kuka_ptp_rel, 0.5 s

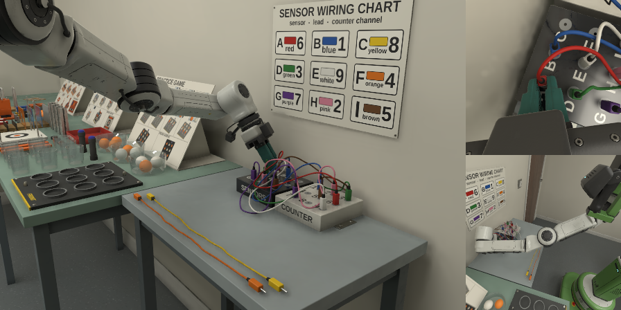R joints -47 63 65 30 -89 -72 83, 970 204 65, 30 -45 -84, -82 -57 0, 11. Torso joints 483. Base. Camera 289 -680 418, 50 82 -28, 85 -52 0

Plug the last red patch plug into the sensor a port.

PTP_REL {A1 0.04, A2 0.10, A3 0.06, A4 -0.09, A5 0.09, A6 -0.24, A7 -0.06}
GRIP(25.9)
